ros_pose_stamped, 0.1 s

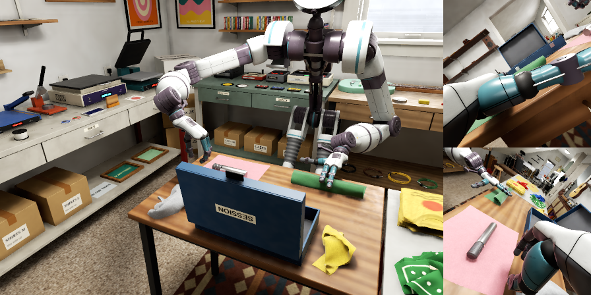R 732 -299 918, 0 0 -100, 11 99 0, 44, tips 21 26 153, 30 90 155, 6 90 154. L 515 190 764, 49 1 -87, -87 0 -49, 119, tips 154 -2 40, 37 -181 115, 6 -186 129. Base. Camera 1655 294 1456, -80 -42 -42, -45 89 -2
right_pose: {position: {x: 0.7323, y: -0.2988, z: 0.9181}, orientation: {x: 0.053, y: 0.999, z: 0.000, w: 0.002}}
right_gripper: {position: 0.0440}
right_thumb: {thumb_x: 0.0214, thumb_y: 0.0258, thumb_z: 0.1529}
right_index: {index_x: 0.0302, index_y: 0.0901, index_z: 0.1547}
right_middle: {middle_x: 0.0058, middle_y: 0.0904, middle_z: 0.1543}
left_pose: {position: {x: 0.5154, y: 0.1903, z: 0.7641}, orientation: {x: -0.684, y: 0.683, z: -0.176, w: 0.186}}
left_gripper: {position: 0.1190}
left_thumb: {thumb_x: 0.1544, thumb_y: -0.0020, thumb_z: 0.0396}
left_index: {index_x: 0.0372, index_y: -0.1812, index_z: 0.1150}
left_middle: {middle_x: 0.0064, middle_y: -0.1863, middle_z: 0.1291}
base: {forward: 0.0000, left: 0.0000, turn_left: 0.000}

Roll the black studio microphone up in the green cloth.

right_pose: {position: {x: 0.7325, y: -0.2988, z: 0.9178}, orientation: {x: 0.053, y: 0.999, z: -0.001, w: 0.002}}
right_gripper: {position: 0.0443}
right_thumb: {thumb_x: 0.0215, thumb_y: 0.0256, thumb_z: 0.1529}
right_index: {index_x: 0.0301, index_y: 0.0902, index_z: 0.1547}
right_middle: {middle_x: 0.0058, middle_y: 0.0904, middle_z: 0.1542}
left_pose: {position: {x: 0.5058, y: 0.1894, z: 0.7629}, orientation: {x: -0.687, y: 0.681, z: -0.172, w: 0.184}}
left_gripper: {position: 0.1188}
left_thumb: {thumb_x: 0.1545, thumb_y: -0.0016, thumb_z: 0.0394}
left_index: {index_x: 0.0331, index_y: -0.1785, index_z: 0.1182}
left_middle: {middle_x: 0.0064, middle_y: -0.1866, middle_z: 0.1293}
base: {forward: 0.0000, left: 0.0002, turn_left: 0.000}
